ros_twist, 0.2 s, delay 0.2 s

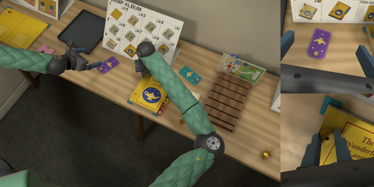R 850 3 42, 0 0 -100, 61 -80 0, 24. L 737 249 180, 80 -19 -58, -23 -97 0, 110. Base. Camera 229 -347 1193, 39 25 -89, 49 -87 -3

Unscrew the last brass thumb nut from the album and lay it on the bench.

right_twist: {linear: {x: -0.001, y: -0.002, z: 0.000}, angular: {x: -0.02, y: -0.03, z: 2.01}}
right_gripper: {position: 0.000}
left_twist: {linear: {x: 0.000, y: 0.000, z: 0.000}, angular: {x: 0.00, y: 0.00, z: 0.00}}
left_gripper: {position: 0.110}
cmd_vel: {linear: {x: 0.000, y: 0.000}, angular: {z: 0.00}}
